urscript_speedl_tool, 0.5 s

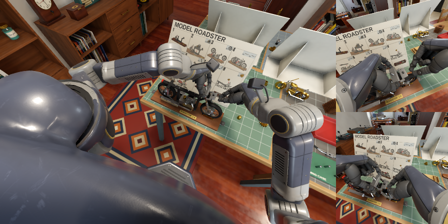R 209 413 291, -54 79 30, 49 0 87, 0, tips 15 39 124, 17 53 126, 6 44 74, -10 40 66, -22 39 59. L 156 419 336, 39 89 -22, -50 0 -87, 29, tips 16 -17 124, 16 -77 125, 7 -45 63, -10 -42 56, -22 -42 51. Base. Head 29 62. Camera 605, 1 87 48, 100 -1 0

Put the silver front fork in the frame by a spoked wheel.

speedl(in_tool([0.000, 0.000, 0.000, 0.00, 0.00, 0.00]), a=5) # right
rq_move(255) # right
set_thumb([0.007, 0.049, -0.025]) # right
set_index([0.010, -0.052, -0.028]) # right
set_middle([0.000, 0.000, -0.008]) # right
set_ring([0.000, 0.000, -0.008]) # right
set_little([0.002, 0.002, -0.008]) # right
speedl(in_tool([-0.002, -0.001, 0.012, 0.00, 0.00, 0.00]), a=5) # left
rq_move(218) # left
set_thumb([0.000, 0.000, 0.000]) # left
set_index([0.000, 0.000, 0.000]) # left
set_middle([0.000, 0.000, 0.000]) # left
set_ring([0.000, 0.000, 0.000]) # left
set_little([0.000, 0.000, 0.000]) # left
set_base([0.000, 0.000, 0.000])
set_head([0.00, 0.00])
